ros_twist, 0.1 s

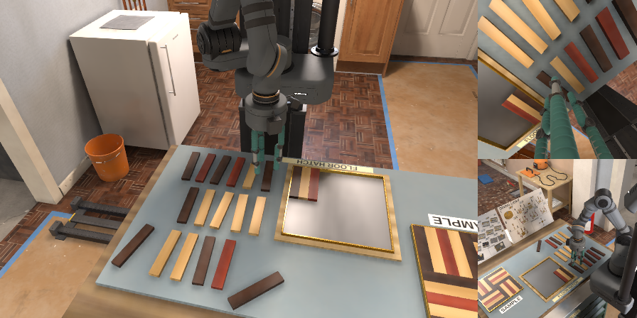R 362 29 67, 0 0 -100, -6 -100 0, 46. Base. Camera 1062 117 667, -75 -17 -64, -19 98 -4

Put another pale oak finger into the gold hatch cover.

twist: {linear: {x: -0.012, y: -0.118, z: -0.026}, angular: {x: 0.01, y: 0.03, z: -0.07}}
gripper: {position: 0.047}
cmd_vel: {linear: {x: 0.000, y: 0.000}, angular: {z: 0.00}}
